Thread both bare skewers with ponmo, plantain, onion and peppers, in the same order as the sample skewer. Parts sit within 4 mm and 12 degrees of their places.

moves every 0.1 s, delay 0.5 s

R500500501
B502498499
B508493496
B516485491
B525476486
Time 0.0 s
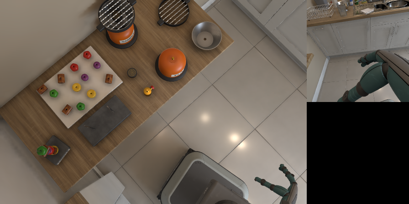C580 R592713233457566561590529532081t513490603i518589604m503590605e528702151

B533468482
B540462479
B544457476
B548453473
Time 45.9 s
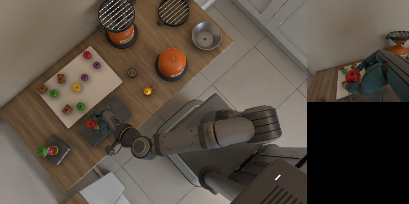C580 R452721273420558488484500599016t513518604i513556605m506538553e570671268

R499505501
R500505501
R500505501
R500507501t502511498
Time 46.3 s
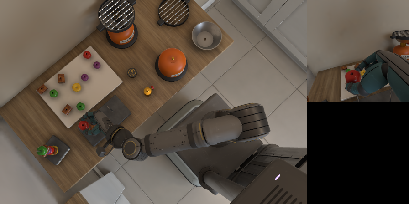C580 R447722272420558488484500599016t513518604i513556605m506538553e563671269

R501509501
R501511502
R501514502
R500518501
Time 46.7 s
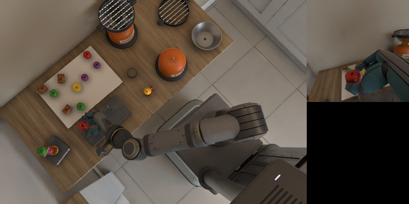C580 R446724272419558487484499599016t513518604i513556605m506538553e561671269

R500525501
R500532501
R500540501
R500544501
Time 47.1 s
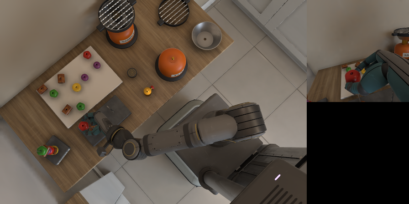C580 R446727272419558487484499599016t514518604i513556605m506538553e560671270

R500547501
R500546501
R500539500
R500530500
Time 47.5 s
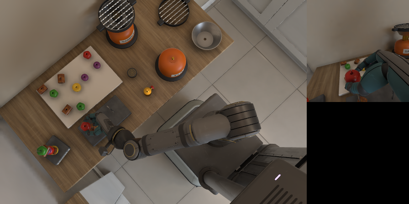C580 R446735272419558487484499599016t514518604i513556605m506538553e555672271

R500519500
R500512501
R500507501
hold
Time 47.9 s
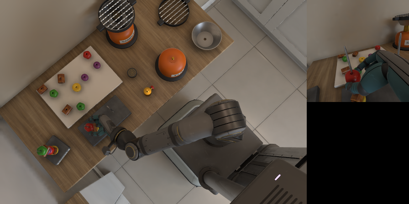C580 R446748272419558487484499599016t514518604i513556605m506538553e549673272

hold
hold
hold
R500500501t500505499i500495499
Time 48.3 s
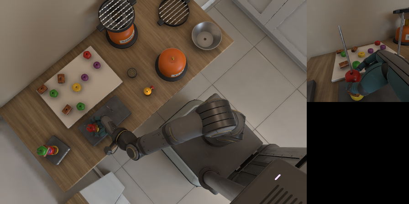C580 R446754272419558487484499599016t514518604i513556605m506538553e543675273

R500501501t500501500i500499500
R500500501t500499500i500501500
R501499501t500498500i500501500
R501493500t500498500i500502500
R502487499499500500500t500497500i500502500
R504474499499501500500t500492500i501510500m500499503
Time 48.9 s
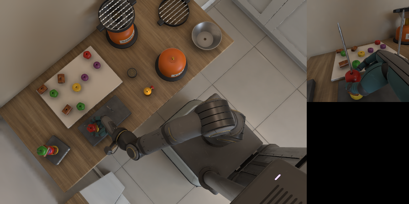C580 R446755272419558487484499599016t514518604i513556605m506538553e543676273

R506463499t499488500i500515500m500499506
R509448503500502500500m500499506
R512439508500503499500t499495500m500500505
R514436521500503499500m499500504
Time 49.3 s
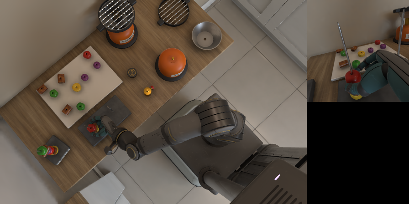C580 R446754272419558487484499599020t514516604i513559606m506538553e544675273

R515440534500504499500
R513455551500504500500
R511473563500504500500m500500501
R507495571500504499500
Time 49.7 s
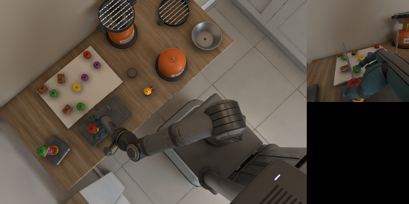C580 R448743272419558488485500599037t513505605i513573606m506536559e554672271

R504513573500504499500
R500528570500505499500
R497539566500505499500
R494549560500505499500
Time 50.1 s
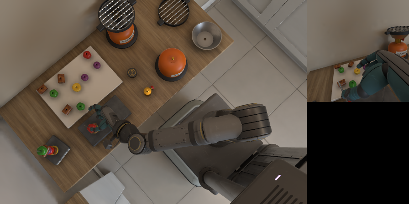C580 R452728280420559490488500599039t513504605i513574606m505536562e565671269

R491555554500504499500
R489559545500504500500
R487558536500503500500
R488549525
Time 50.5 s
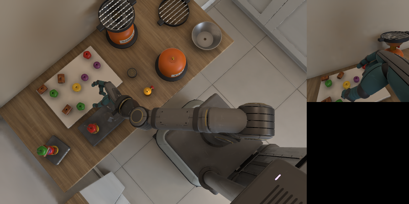C580 R454728301420559494492500600038t513504605i513574606m505536562e566670270

R490538516
R493523509
hold
hold
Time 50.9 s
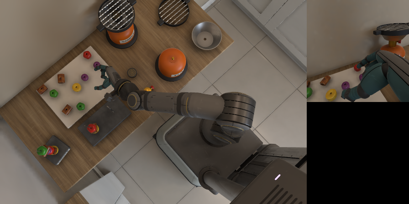C580 R451746319420560498498500600038t513504605i513574606m505536562e550674280

hold
hold
R490502500t500502500i500498500
R479505500t500504500i500496500
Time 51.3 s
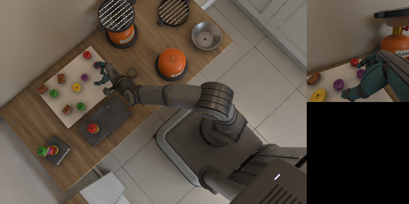C580 R448757324420560499499500600038t513504605i513574606m505536562e542678285

R471511500
R470515500t500504500i500496500
R475519500t500503500i500496500
R481520500t500503500i500496500
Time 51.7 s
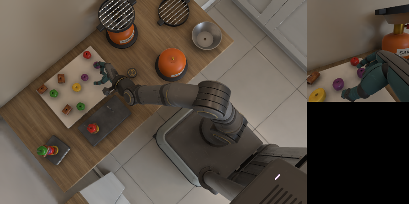C580 R447758325420560499499500600038t513504605i513574606m505536562e541678285

R487519500t500504500i500495500
R493516500t500504500i500495500
R497511500t500504500i500495500
Rt500504500i500494500
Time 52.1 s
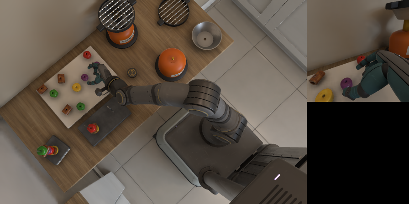C580 R439762324420560499499500600031t513509605i513569606m505536562e534682287

Rt500504500i500494500
Rt500504500i500494500
Rt500504500i500494500
Rt500505500i500494500
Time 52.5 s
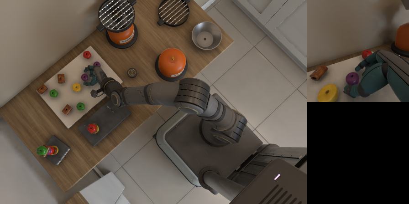C580 R435767324420560499499500600025t513513605i513564606m505536562e530686289

Rt500505500i500494500
Rt500503499i500496498
Rt500507498i501492497m500500498
R500500501t501512497i502489496m500500497
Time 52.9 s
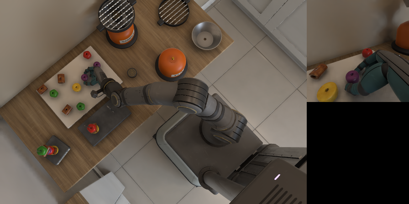C580 R435768324420560499499500600016t513517605i513556606m505536562e529687289

hold
Rm500500497
R501498501i501489497
R502494500m500500497
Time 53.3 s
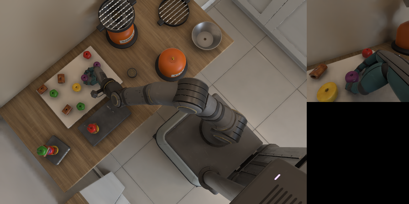C580 R435768324420560499499500600014t513518605i513554605m505536562e529687289

R504487500
R508476497500499500500
R512465495500498500500m500500498
R516453489500496500500
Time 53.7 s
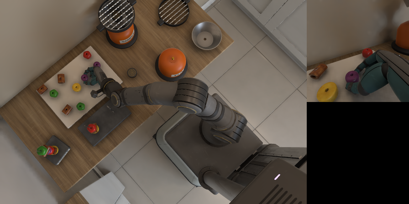C580 R435768324420560499499500600013t513519604i513553605m505537558e529687289

R519445483500494500500
R521443474500493500500m500500498
R522443467500493500500
R521447460500492500500
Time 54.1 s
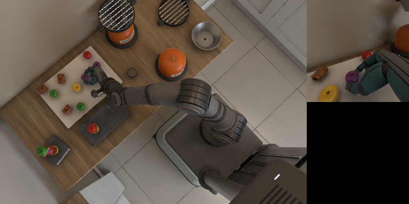C580 R437763324420560499498500600013t513519604i513553605m505537556e533683288

R521451455500492500500t500512498m500501499
R520457451499492500500
R520461447499492500500
R520466444500492500500
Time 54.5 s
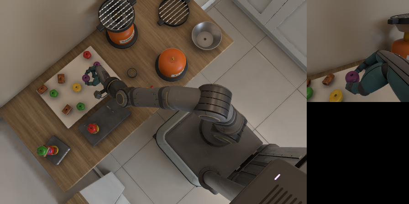C580 R442748318420560495493500600014t513519604i513553605m505537554e542677283

R520470442500493500500
R520475442500493500500
R519479444499494500500
R517485454
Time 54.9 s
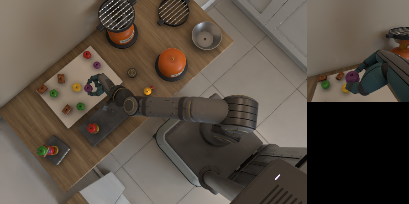C580 R448732302421560487484500599014t513519605i513553605m505538553e560671273

R514490466
R509495481500499499500
R505497491
hold
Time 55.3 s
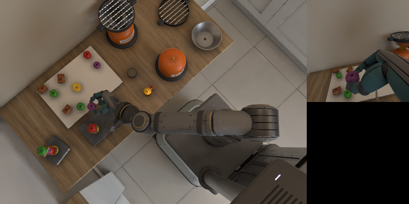C580 R453724286422560482478500598014t512519605i513553605m505538553e569670269

R501499500
hold
hold
R495500500
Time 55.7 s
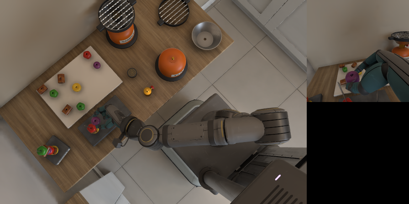C580 R457721276422560480475500597014t512519605i513553605m505538553e576671267

R489500499
R481501497
R476503496
R475504495
R477504496
R483503497
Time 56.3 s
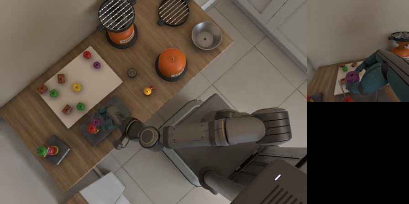C580 R458721275423560480475500597014t512519605i513553605m505538553e576671267

R488503499
R494504500
R497504500
R499505501
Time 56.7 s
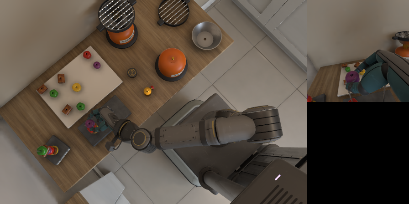C580 R451722274423560480475500597014t512519605i513553605m505538553e569670268

R500505501
R500506501
R501507501
R501509501
